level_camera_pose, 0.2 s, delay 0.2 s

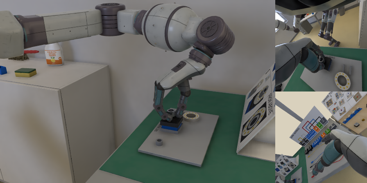R -281 125 79, 65 36 67, 56 36 -74, 119, tips 21 -14 152, 30 130 154, 6 130 155. L 90 341 681, 0 100 0, 96 0 28, 16, tips 18 -38 152, 34 -77 155, 9 -72 154. Camera 406, -1 37 93, 100 4 0
R430531270565536567556536426119t500500500i500500500m500500500 L523585420500600500596500528016t500500500i500500500m500500500

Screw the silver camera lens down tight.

L523585420500600501549499587030t503507501i500496500m501490500
